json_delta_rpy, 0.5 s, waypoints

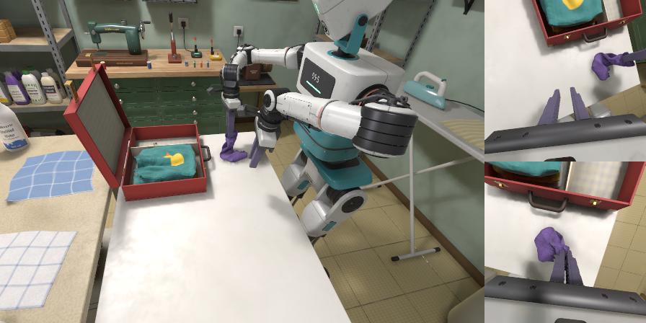R 386 -174 76, 0 12 -99, 3 -99 -12, 5. L 369 96 139, 10 -23 -97, -21 -96 20, 27. Base. Camera 618 729 681, -24 -74 -63, -96 26 7

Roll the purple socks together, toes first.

{"right": {"position": {"x": 0.0, "y": -28.9, "z": -21.2}, "rotation": {"roll": 4.4, "pitch": 1.5, "yaw": -7.4}}, "left": {"position": {"x": -13.1, "y": -66.3, "z": -19.8}, "rotation": {"roll": 1.0, "pitch": 0.2, "yaw": -3.0}, "grip": 0.26}, "base": {"forward": -0.1, "left": 0.0, "turn_left": 0.0}}
